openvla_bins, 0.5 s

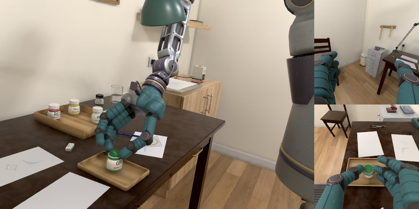R -121 140 849, -44 80 -41, -86 -25 44, 33, tips 0 -25 233, 37 49 234, 0 36 232, -37 49 234. L 296 227 244, -98 0 -19, -17 -40 90, 202, tips 0 120 232, 37 -117 234, 0 -117 234, -37 -117 234. Camera 460, 12 -95 -27

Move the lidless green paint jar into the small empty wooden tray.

129 128 128 128 128 128 60 128 112 129 128 128 128 128 150 133 128 128 128 128 128 128 128 128 128 255 128 128 128 128 128 128 128 128 128 128 128 128
